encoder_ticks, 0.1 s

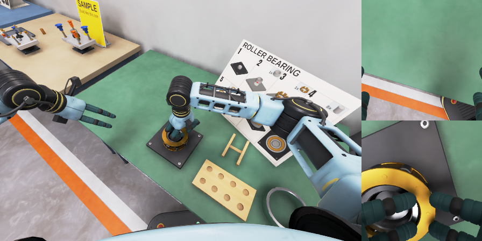R joints 69 23 -79 99 69 -97 134, 436 -42 43, 3 -4 -100, 49 -87 5, 12, tips 19 -13 109, 19 15 109, -19 15 109, -19 -13 109. L joints 63 78 -62 122 -102 70 -71, 479 279 130, 39 -17 -91, -41 -91 0, 112, tips 18 75 126, 19 -75 126, -19 -75 126, -19 74 126. Torso joints 708. Base. Camera 127 -5 539, 59 -6 -80, -9 -100 0
2833,2310,1144,3180,2833,947,3578,12,19,-13,109,19,15,109,-19,15,109,-19,-13,109,2768,2940,1337,3436,889,2843,1246,112,18,75,126,19,-75,126,-19,-75,126,-19,74,126,708,0,0,2048

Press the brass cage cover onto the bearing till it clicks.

2841,2309,1157,3187,2850,933,3582,20,19,-18,109,19,20,109,-19,20,109,-19,-18,109,2768,2940,1337,3436,890,2843,1246,112,18,75,126,19,-75,126,-19,-75,126,-19,75,126,708,0,0,2048
